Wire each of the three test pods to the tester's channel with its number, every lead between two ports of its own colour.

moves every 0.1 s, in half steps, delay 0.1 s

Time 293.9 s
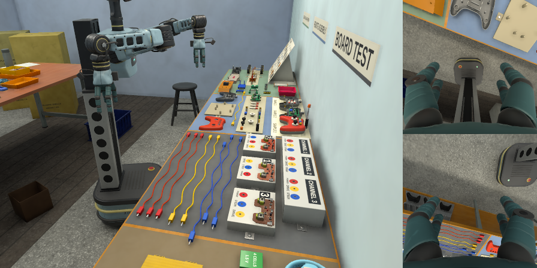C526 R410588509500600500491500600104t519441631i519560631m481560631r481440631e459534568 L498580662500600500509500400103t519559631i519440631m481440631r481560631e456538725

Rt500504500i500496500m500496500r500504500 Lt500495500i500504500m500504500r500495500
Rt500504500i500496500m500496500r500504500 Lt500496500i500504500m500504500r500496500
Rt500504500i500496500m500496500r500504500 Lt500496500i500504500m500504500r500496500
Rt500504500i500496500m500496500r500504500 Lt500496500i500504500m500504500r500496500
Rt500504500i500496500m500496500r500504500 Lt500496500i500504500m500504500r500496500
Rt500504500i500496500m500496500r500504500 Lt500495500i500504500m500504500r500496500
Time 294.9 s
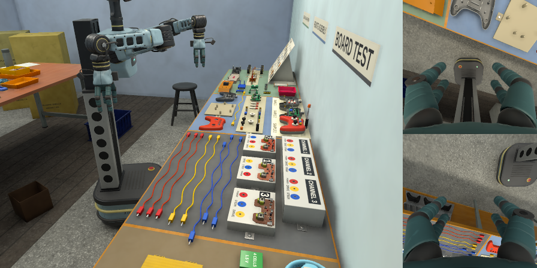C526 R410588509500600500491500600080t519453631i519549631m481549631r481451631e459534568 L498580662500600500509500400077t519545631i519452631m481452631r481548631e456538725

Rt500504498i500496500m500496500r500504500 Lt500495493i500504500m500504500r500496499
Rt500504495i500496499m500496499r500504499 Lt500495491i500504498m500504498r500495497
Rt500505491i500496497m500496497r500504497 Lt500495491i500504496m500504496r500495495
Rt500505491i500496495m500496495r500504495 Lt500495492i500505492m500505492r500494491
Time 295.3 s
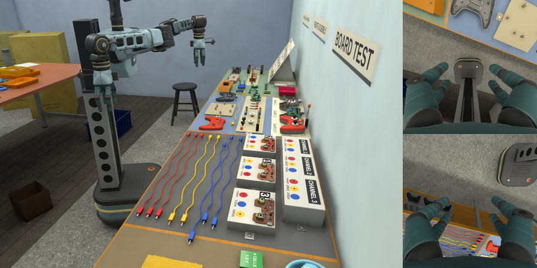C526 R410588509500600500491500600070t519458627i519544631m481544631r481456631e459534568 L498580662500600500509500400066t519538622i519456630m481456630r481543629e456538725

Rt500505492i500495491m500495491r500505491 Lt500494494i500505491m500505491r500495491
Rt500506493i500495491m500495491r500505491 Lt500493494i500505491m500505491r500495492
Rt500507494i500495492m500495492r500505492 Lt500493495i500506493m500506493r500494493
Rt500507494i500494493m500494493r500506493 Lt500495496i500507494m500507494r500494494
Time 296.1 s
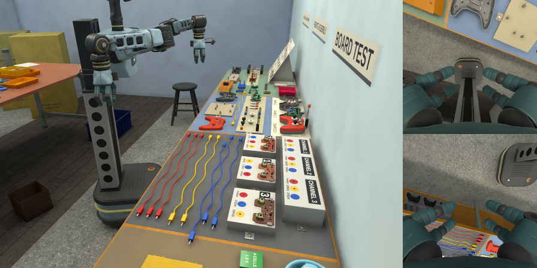C526 R410588509500600500491500600041t519473612i519530615m481530615r481470615e459534568 L498580662500600500509500400039t519526610i519471614m481471614r481528613e456538725

Rt500503498i500496496m500496496r500504496 Lt500496499i500503497m500503497r500497497
Rt500503498 Lt500496499i500502497m500502497r500497497
Rt500504499i500497497m500497497r500503497 Lt500495500i500503498m500502498r500497498
Rt500505500i500497498m500497498r500503498 Lt500495500i500503498m500503498r500496499
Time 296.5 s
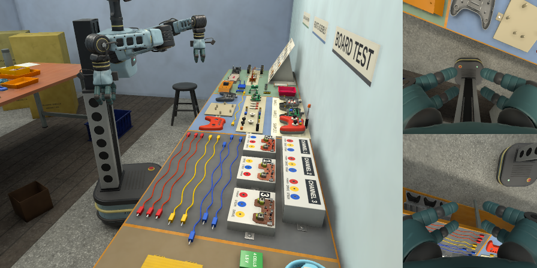C526 R410588509500600500491500600035t519476609i519527611m481527611r481473611e459534568 L498580662500600500509500400032t519522609i519474610m481474610r481525610e456538725

Rt500505500i500497498m500497498r500503498 Lt500495500i500504499m500504499r500495500
Rt500505500i500496499m500496499r500504499 Lt500495500i500504499m500504499r500495500
Rt500505500i500495500m500495500r500505500 Lt500495500i500505500m500505500r500495500
Rt500505500i500495500m500495500r500505500 Lt500495500i500505500m500505500r500495500
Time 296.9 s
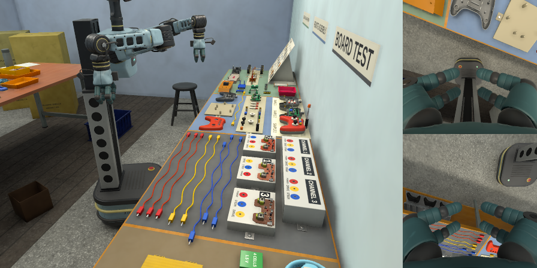C526 R410588509500600500491500600024t519483609i519522609m481522609r481478609e459534568 L498580662500600500509500400020t519515609i519479609m481478609r481520609e456538725

Rt500505500i500495500m500495500r500505500 Lt500495500i500505500m500505500r500495500
Rt500505500i500495500m500495500r500505500 Lt500495500i500505500m500505500r500495500
Rt500505500i500495500m500495500r500505500 Lt500495500i500505500m500505500r500495500
Rt500505500i500495500m500495500r500505500 Lt500495500i500505500m500505500r500495500
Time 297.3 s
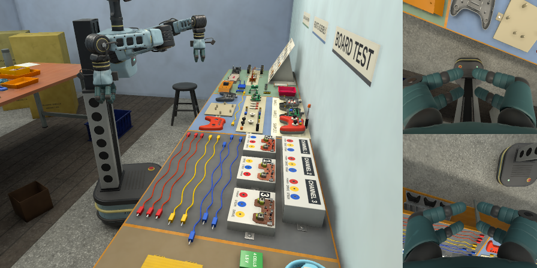C526 R410588509500600500491500600012t519489609i519517609m481517609r481483609e459534568 L498580662500600500509500400009t519509609i519484609m481484609r481514609e456538725

Rt500505500i500495500m500495500r500505500 Lt500495500i500505500m500505500r500495500
Rt500505500i500495500m500495500r500505500 Li500505500m500505500r500495500
Rt500504500i500495500m500495500r500505500 Li500505500m500505500r500495500
Ri500495500m500495500r500505500 Li500505500m500505500r500495500
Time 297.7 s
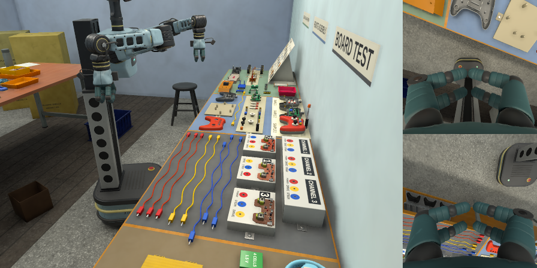C526 R410588509500600500491500600000t519495609i519511609m481511609r481489609e459534568 L498580662500600500509500400000t519505609i519490609m481490609r481509609e456538725

Ri500495500m500495500r500505500 Li500505500m500505500r500495500
Ri500495500m500495500r500505500 Li500505500m500505500
Rt500501499i500499499m500499499r500501499 Lt500498498i500503497m500502498r500498498
Rt500503498i500497497m500498498r500502498 Li500503497r500498497
Rt500503498i500497497 Lm500502497
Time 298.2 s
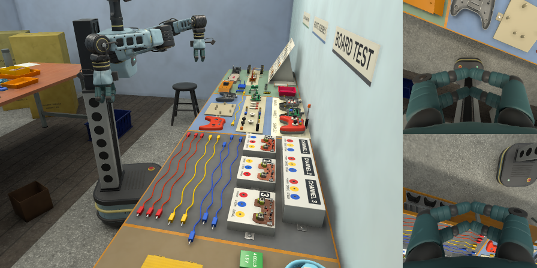C526 R410588509500600500491500600000t519496609i519508609m481507608r481493608e459534568 L498580662500600500509500400000t519505609i519492609m481493608r481506608e456538725

Ri500497498 Lm500502498r500498498
Lt500498499
Li500502498
Rt500501499i500498498 Lt500499499
R496498504
L494498503i500502498
hold
Rt500501499
hold
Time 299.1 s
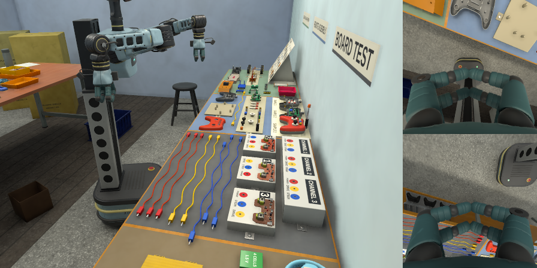C526 R410588510500600500491500600000t519496609i519508609m481507608r481493608e459534568 L498580662500600500509500400000t519505609i519492609m481493608r481506608e456538725

Li500501499
Ri500498499 Lm500501499
L499500504
Ri500499499 L500496514503506497500
Rt500500499 L504486538507518493500
L507474574517534489500e482466542
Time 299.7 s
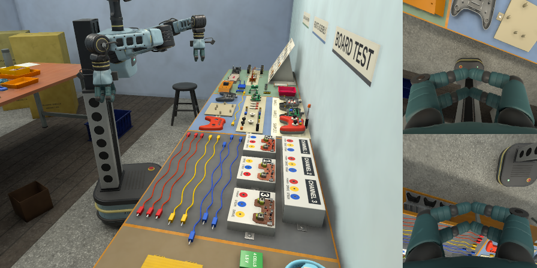C526 R410588510500600500491500600000t519495609i519509609m481507608r481493608e459534568 L498579664501600502505502400000t519505609i519492609m481492609r481506608e455538726

L507460613526552486500e471446562
L500448650537570486500e455432583
L487440679545582492500e436428598
Rt500501500i500498499 L469436698549590502500e418430608
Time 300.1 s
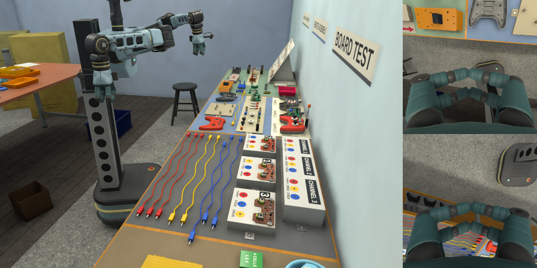C526 R410588510500600500491500600000t519495608i519508609m481507608r481493608e459534568 L499572687513597518470521407000t519505609i519492609m481492609r481506608e448528740

L449440703552594514500e401438610
L428450695549594525500e389452607
L414464675546590533500e384468599
L407480648538582539500e388486586
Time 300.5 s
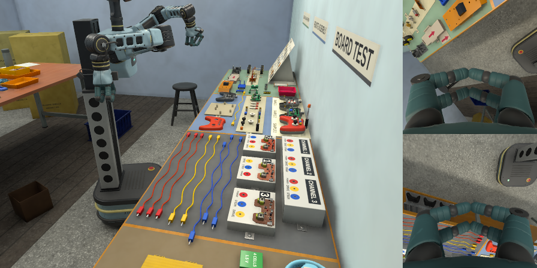C526 R410588510500600500491500600000t519495609i519508609m481507608r481493608e459534568 L489563721519591536425537446000t519505609i519492609m481492609r481506608e430519759

L410494617529574539500m500502499e401500571
Rt500502499 L421502585519562534500e418510557
L438506557512548527500e440512539
L460506533508530517500
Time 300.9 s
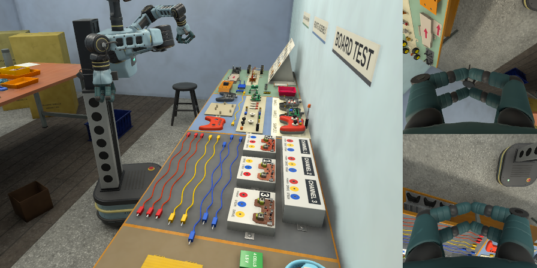C526 R410587510500600500491500600000t519495609i519508609m481507608r481493608e459534568 L476562737517589541404525485000t519505609i519492609m481493608r481506608e414520770

Rt500501499 L480504517
hold
hold
L497498500501500501500
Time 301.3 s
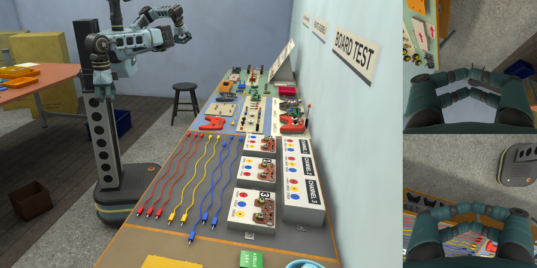C526 R410588510500600500491500600000t519495609i519508609m481507608r481493608e459534568 L473563739516589542403522491000t519505609i519492609m481493608r481506608e412521772

R496498501
hold
R496496501501500501500
R493490507506496506500
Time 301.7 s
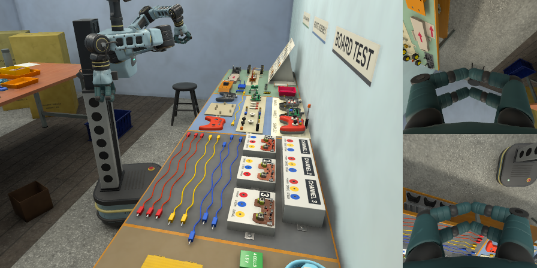C526 R410587510500600500491500600000t519495609i519508609m481507608r481493608e459534568 L473563739516589543403521492000t519505609i519492609m481493608r481506608e412520772

R483478517512492516500
R470458526521486530500e503502506
R457432536532482544500e506502509
R448402544540482559500e506502509 L497500503
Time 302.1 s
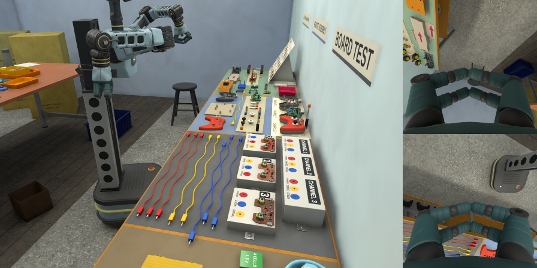C526 R406583513488599508486490599000t519495609i519508609m481507608r481493608e459535568 L473563739516589543403521492000t519505609i519492609m481493608r481506608e412520772

R443368553547486571500e507506510
R447332557551492584500e507508510
R461298563551500596500t500500499e508512511 Li500502498
R486270566546510603500e508512511
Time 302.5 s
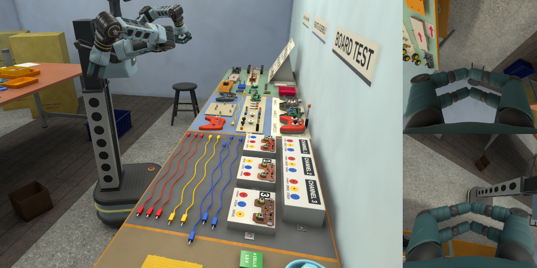C526 R396555524443575533492455589000t519495608i519508609m481507608r481493608e460535570 L473563739516589543403522492000t519505609i519492609m481493608r481506608e412520772

R519256574539520604500e508512511 Li500502499
R554260579531528604500i500499499e508512511 Li500502499
R584278581521534599500t500501500e508512514
R602308579513536591500e507512510
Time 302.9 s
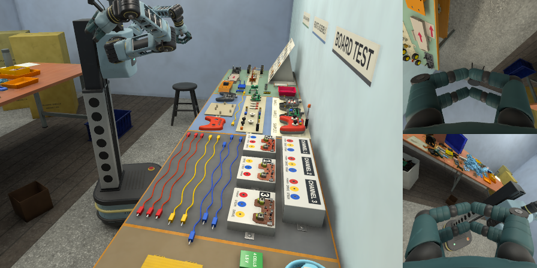C526 R402513537418524552534447578000t519495608i519508609m481507608r481493608e462537573 L473563740516589543403522492000t519505609i519492609m481493608r481506608e412520772

R609344575504534579500e507512510 Lr500499499
R601384564502530565500e506512506
R581422549499524548500t500501499e504510504
R550454532498518530500i500498499
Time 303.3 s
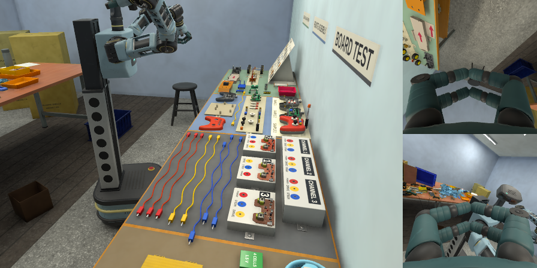C526 R419490548425492566564466569000t519495609i519508609m481507608r481493608e463538574 L473563740516589543403521492000t519505609i519492609m481493608r481506609e412520772

R524478516500510514500
hold
Rt500501500 Lr500498499
hold
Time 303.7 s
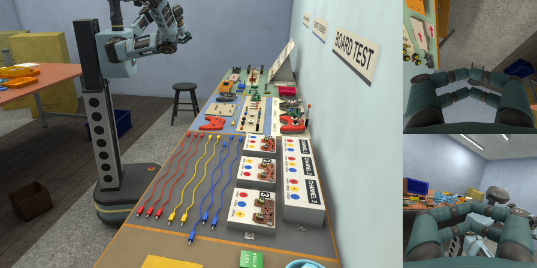C526 R423487550428488569569471566000t519495608i519508609m481507608r481493608e463538574 L473563739516589543403522492000t519505609i519492609m481493608r481506609e412520772

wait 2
R496496504500502500500
R493488513497506500500
R490478527493512498500e495496489
R488468542492518497500e492496480
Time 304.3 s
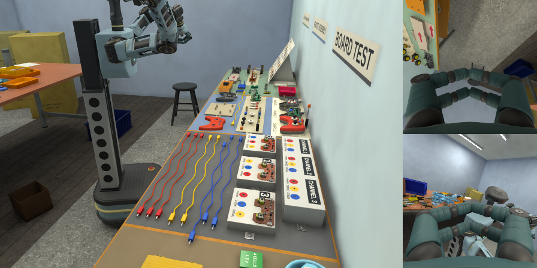C526 R422486552431489571571471564000t519495609i519508609m481507608r481493608e462538573 L473563739516589543403521492000t519505609i519492609m481493608r481506609e412520772

R488460556489524494500e488496473
R492454572486530494500e485492470
R497452589482536493500e482490467
R508452603478542491500e478488463
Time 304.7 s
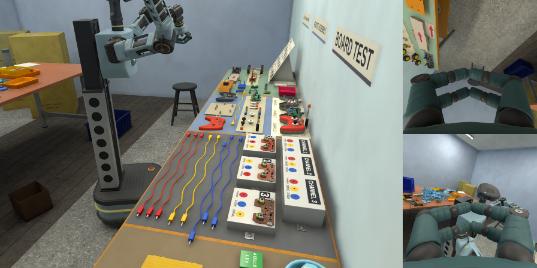C526 R421478564443498582580474554000t519495609i519508609m481507608r481493608e460536569 L473563739516589543403521492000t519505609i519492609m481493608r481506609e412521772

R524460616473548490500e472490454
R542472624470552490500e470492451
R564488627466554488500e465494450
R589508623461554488500e463496450
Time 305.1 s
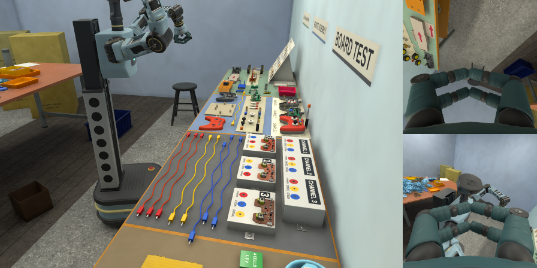C526 R428473585469517594591476534000t519495609i519508609m481507608r481493608e455534561 L473563740516589543403521492000t519505609i519492609m481493608r481506609e412520772

R623530609455558499500t500502499e458498446
R674556585450576526500e457504447
R730590545449606563500e460508450
R750622508449626577500t500501499e462506458
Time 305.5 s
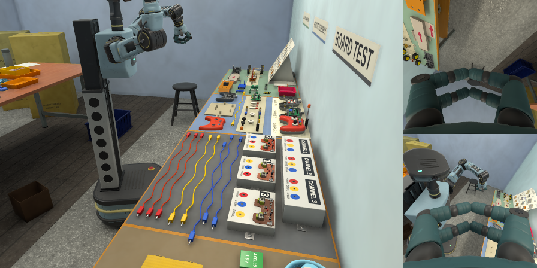C526 R456482601504543590600493499000t519496609i519508609m481507608r481493608e448534553 L473563740516589543403522492000t519505609i519492609m481493608r481506609e412520772

R711638499441616557500e468496470
R638636519428576520500e472478483
R576626544415532490500e479468493
R540624550410502482500e482464498
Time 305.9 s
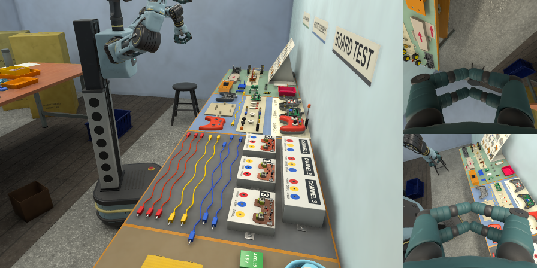C526 R486506603531576557587502450000t519495609i519508609m481507608r481493608e444532549 L473563739516589543403521492000t519505609i519492609m481493608r481506609e412520772

R526626539408488483500e482464501
R520630517412482490500e480466500
R514628497418480496500e479470498
R507624479425478500500e479474498
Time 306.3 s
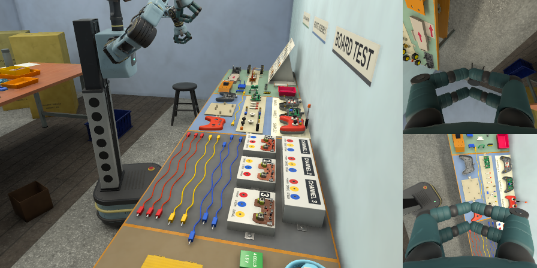C526 R491528607535593514589472465000t519495609i519508609m481507608r481493608e440526549 L473563740516589542403521492000t519505609i519492609m481493608r481506609e412520772

R499618467431478506500e479478495
R494608459438478510500e479480495
R488598456446478513500e482482495
R485588453454480516500t500500499e482486495
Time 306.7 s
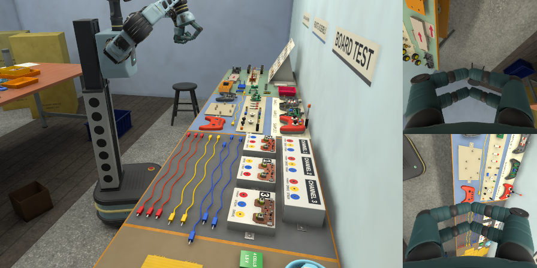C526 R491548600531593482594467490000t519495609i519508609m481507608r481493608e437522548 L473563740516589542403521492000t519505609i519492609m481493608r481506609e412520772

R482576456463484516500i500499498e485490496
R481562460469486516500e489492497 Li500501499
R482548467474488514500i500499499e490492498
R485536473480492511500t500501500e493494498
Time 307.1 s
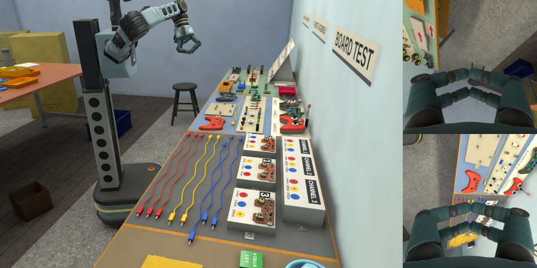C526 R488560593525591466597475505000t519495608i519508608m481507608r481493608e434521547 L473563740516589542403521492000t519505609i519491609m481493608r481506609e412520772

R488524481487494507500e494496500
R492514489 Li500502499
hold
Ri500498499
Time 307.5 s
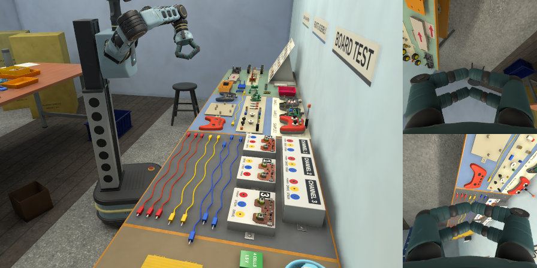C526 R487563590523589461597478509000t519495608i519508608m481507608r481493608e433521547 L473563740516589542403521492000t519505609i519491609m481493608r481506609e412521772

hold
Rt500501499
hold
Lm500501499
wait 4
B502500498
B510500493
Lm500502499 B520500485
B530500477
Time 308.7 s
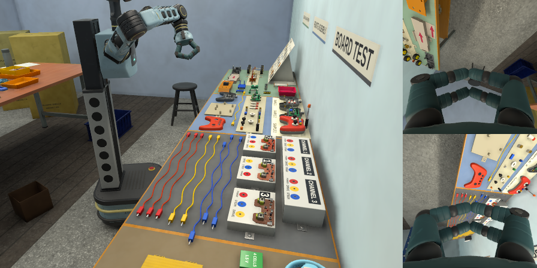C526 R487563589523589461597478508000t519495608i519508608m481507608r481493608e435521546 L476563739517589542403522493000t519505609i519492609m481492608r481506609e419520771

B539500470
B547499465
L501500499 B552499461
R500500497 B555499458
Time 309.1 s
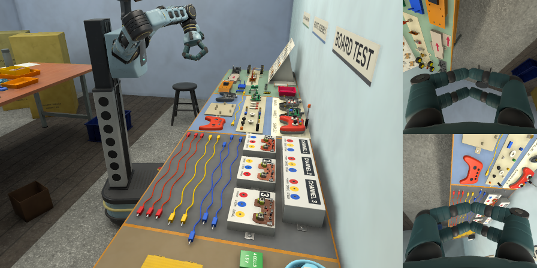C526 R499563580519589459598478498000t519495608i519508608m481507608r481493608e443521542 L502563730521589540402522502000t519505609i519492609m481493608r481506609e449520768

B556499457
B555498458
B552499461
B547499464
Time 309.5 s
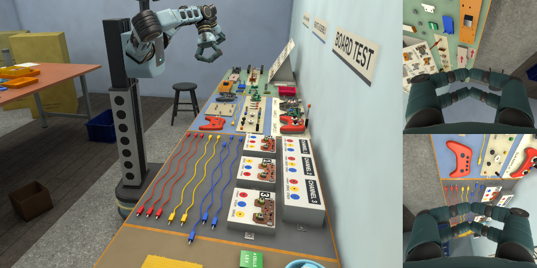C526 R512563568514589457597479487000t519495608i519508608m481507608r481493608e449521537 L531563717525589538403521513000t519505609i519492609m481493608r481506609e478520761

B540499469
B531500476
B521500484
B511500492
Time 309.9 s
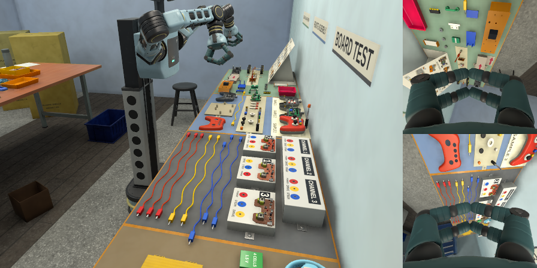C526 R521563555510589456595479478000t519495608i519508608m481507608r481493608e456521531 L555563702528589535405521523000t519505609i519492609m481493608r481506609e508521751

hold
hold
hold
hold
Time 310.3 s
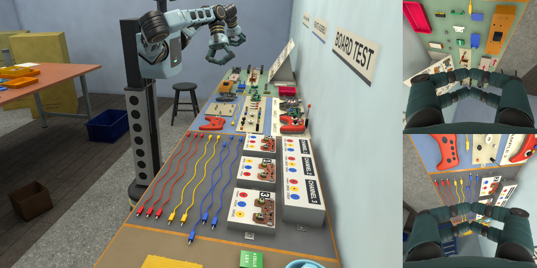C526 R521563555510589456595478477000t519495608i519508608m481507608r481493608e456521531 L556563701529589535405522523000t519505609i519492609m481493608r481506609e509520751

Rt500502500
hold
hold
Rt500501499
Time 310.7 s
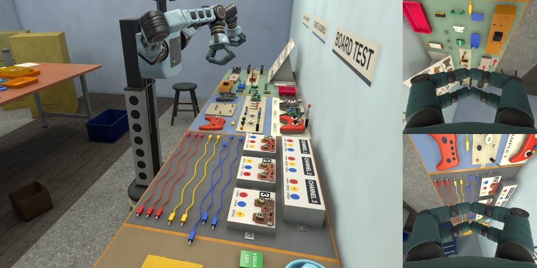C526 R522563554510589456595479477000t519496609i519508608m481507608r481493608e457521531 L557563701529589535405521523000t519505609i519492609m481493608r481506609e509520751

hold
hold
Lm500503500r500497500
Li500503499m500505502r500495502
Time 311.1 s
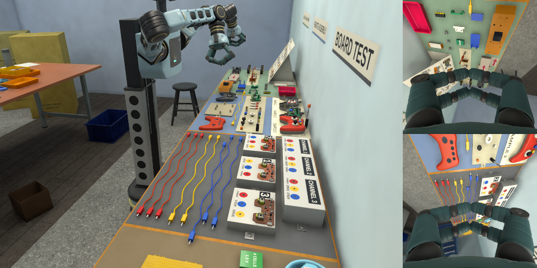C526 R521563554510589456595478477000t519495609i519508609m481507608r481493608e457521531 L557563701529589535405521523000t519505609i519492609m481493608r481506609e509520751

hold
Lt500498500m500506502r500494502
Lm500506502r500495502
Lt500498499m500506501r500496502
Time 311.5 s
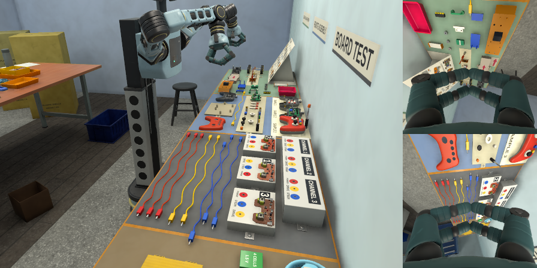C526 R521563554510589456595478477000t519495609i519508609m481507608r481493608e457521531 L557563701529589535405521523000t519505609i519492609m481493614r481505614e509520751

Lt500498499m500505502r500497503
Li500503498m500504502r500498503
Lm500503503r500499503
Rt500500499 Lm500501503r500500503
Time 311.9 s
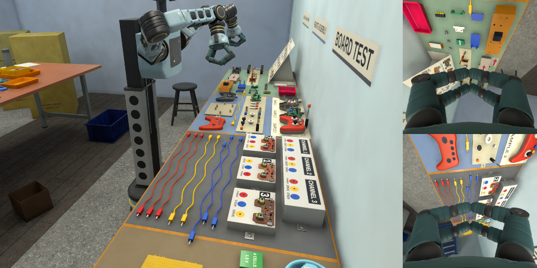C526 R521563554510589456595478477000t519495609i519508609m481507608r481493608e457521531 L557563701529589535405521523000t519504609i519492609m481493619r481506620e509520751

Lm500500503r500501503
Lm500499503r500501503
Lm500498503r500502503
Rt500501500 Lm500497504r500503504
Lm500497504
Lm500496503r500503503
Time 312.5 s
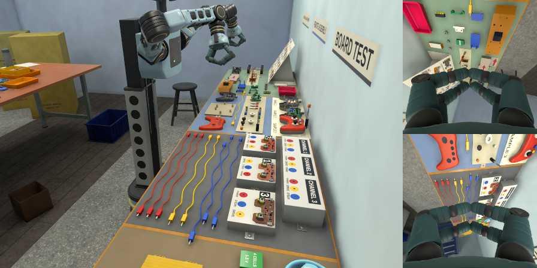C526 R521563554510589456595478477000t519495609i519508608m481507608r481493608e457521531 L557563701529589535405521523000t519504609i519492609m481490627r481511626e509520751

Lm500496503r500504503
Lm500495503r500504503
L496500498m500496503r500504503
Lm500496503r500504503
hold
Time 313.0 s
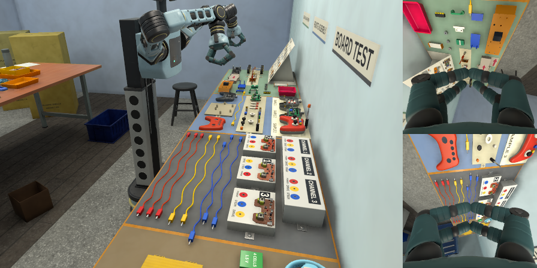C526 R521563555510589456595478477000t519495609i519508608m481507608r481493608e457521531 L557563700529589535405522523000t519504609i519492609m481485630r481515630e509520751

Lm500499501r500501501
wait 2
Rt500502499m500494502r500506502
Ri500498499
Rm500494502r500506502
